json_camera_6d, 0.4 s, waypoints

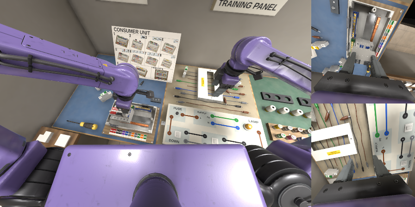R 298 -73 514, 1 45 89, -20 88 -44, 57. L -133 12 484, -21 39 89, -16 89 -43, 44. Base. Head 0 64. Camera 620, 0 -44 -90
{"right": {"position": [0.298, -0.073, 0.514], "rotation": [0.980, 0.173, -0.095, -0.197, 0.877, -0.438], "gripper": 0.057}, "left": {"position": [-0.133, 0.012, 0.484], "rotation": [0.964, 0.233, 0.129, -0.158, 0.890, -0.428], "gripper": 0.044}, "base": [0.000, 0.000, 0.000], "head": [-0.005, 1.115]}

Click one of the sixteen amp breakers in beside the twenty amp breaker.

{"right": {"position": [0.297, -0.073, 0.514], "rotation": [0.980, 0.173, -0.094, -0.197, 0.877, -0.438], "gripper": 0.057}, "left": {"position": [-0.115, 0.052, 0.545], "rotation": [0.961, 0.257, 0.106, -0.189, 0.883, -0.430], "gripper": 0.034}, "base": [0.000, 0.000, 0.000], "head": [-0.005, 1.114]}
